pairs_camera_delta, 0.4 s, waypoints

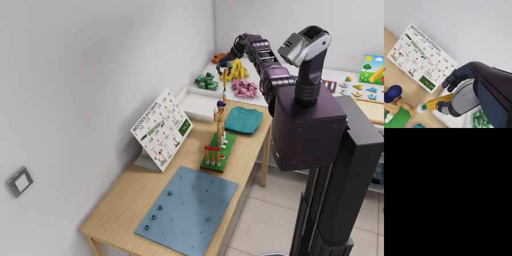R 167 -280 1729, 2 83 56, -94 -17 28, 25, tips 12 20 104, 19 58 106, 5 58 105, -9 34 53, -19 34 48. Base. Camera 1335, -8 -77 -63

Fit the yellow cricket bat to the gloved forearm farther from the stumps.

position x=+3 y=-30 z=-35 grip=+7 thumb thumb_x=+0 thumb_y=-5 thumb_z=+0 index index_x=+1 index_y=+6 index_z=+0 middle middle_x=+0 middle_y=+6 middle_z=+0 ring ring_x=+0 ring_y=+0 ring_z=+2 little little_x=+0 little_y=+0 little_z=+1 | base forward=+0 left=+0 turn_left=+0.0
